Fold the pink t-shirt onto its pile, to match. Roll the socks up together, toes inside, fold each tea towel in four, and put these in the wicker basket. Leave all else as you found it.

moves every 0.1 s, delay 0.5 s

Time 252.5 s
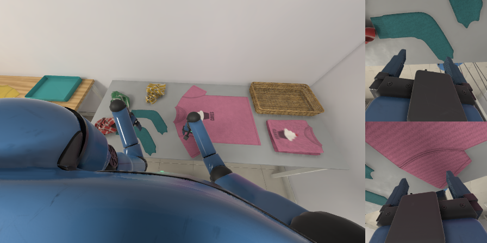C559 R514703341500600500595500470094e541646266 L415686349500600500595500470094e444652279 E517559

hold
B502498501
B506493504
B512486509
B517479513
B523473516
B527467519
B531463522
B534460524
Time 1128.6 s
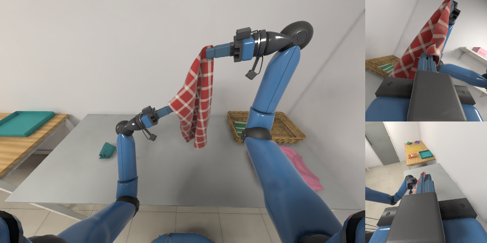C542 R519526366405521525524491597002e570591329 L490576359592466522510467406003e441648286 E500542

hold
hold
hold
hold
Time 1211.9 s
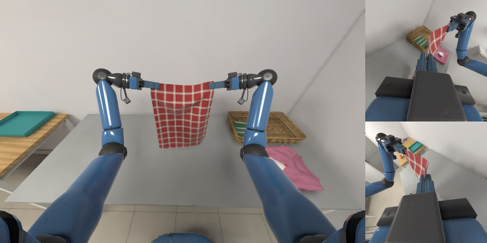C542 R532569394410529533541527587002e572610321 L470569395591529529537472411006e428609323 E500542

hold
hold
hold
hold
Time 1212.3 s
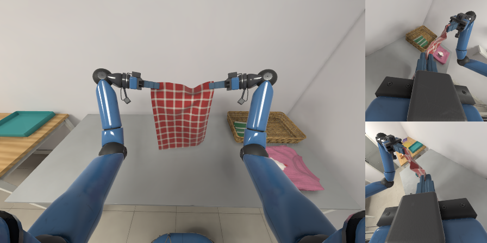C542 R532569394410529533541527587002e572610321 L470569395591529528536472411006e428609323 E500542

hold
hold
hold
hold
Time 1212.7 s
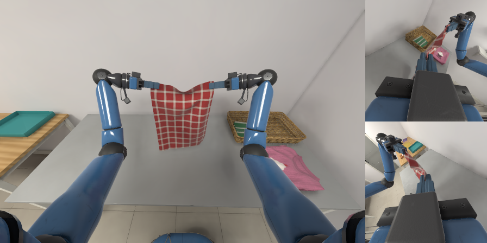C542 R532569394410529533541527587002e572610321 L470569395591529529537472411006e428609323 E500542

hold
hold
hold
hold
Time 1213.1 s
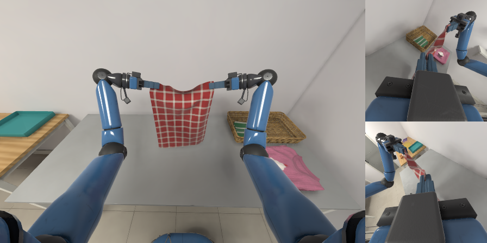C542 R532569394410529533541527587002e572610321 L470569395591529528536472411006e428609323 E500542

hold
hold
hold
hold
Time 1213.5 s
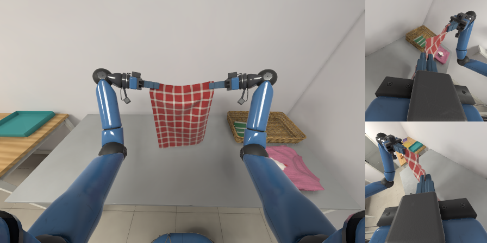C542 R532569394410529533541527587002e572610321 L470569395591529528537472411006e428609323 E500542

hold
hold
hold
hold
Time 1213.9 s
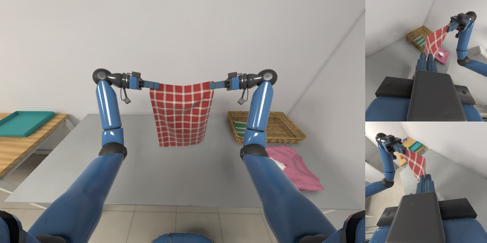C542 R532569394410529533541527587002e572610321 L470569395591529528536472411006e428609323 E500542

hold
hold
hold
hold
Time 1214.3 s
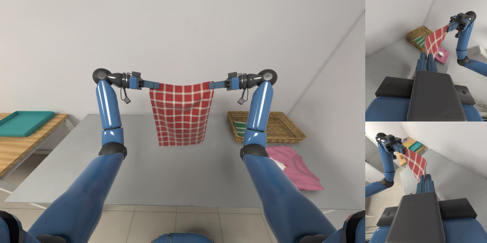C542 R532569394410529533541527587002e572610321 L470569395591529529537472411006e428609323 E500542

hold
hold
hold
hold
